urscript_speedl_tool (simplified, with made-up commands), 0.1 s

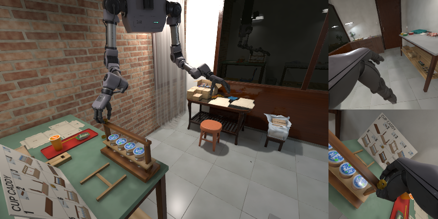R -336 373 728, -3 100 2, -43 1 -90, 30, tips 15 24 124, 22 68 125, 5 71 125, -12 43 56, -28 40 51. L 378 330 1009, 0 87 -49, -89 23 40, 96, tips 15 12 123, 26 -105 124, 5 -106 125, -16 -106 122, -40 -102 103. Base. Camera 1380, -1 40 91, 100 3 0

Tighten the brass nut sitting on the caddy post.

right: speedl(in_tool([-0.003, -0.004, -0.002, -0.01, 0.03, -1.89]), a=5)
right: rq_move(172)
right: set_thumb([0.000, 0.000, 0.000])
right: set_index([0.000, 0.000, 0.000])
right: set_middle([0.000, 0.000, 0.000])
right: set_ring([0.000, -0.003, 0.015])
right: set_little([0.005, -0.007, 0.014])
left: speedl(in_tool([0.000, 0.000, 0.000, 0.00, 0.00, 0.00]), a=5)
left: rq_move(0)
left: set_thumb([0.000, 0.000, 0.000])
left: set_index([0.000, 0.000, 0.000])
left: set_middle([0.000, 0.000, 0.000])
left: set_ring([0.000, 0.000, 0.000])
left: set_little([0.000, 0.000, 0.000])
set_base([0.000, 0.000, 0.00])
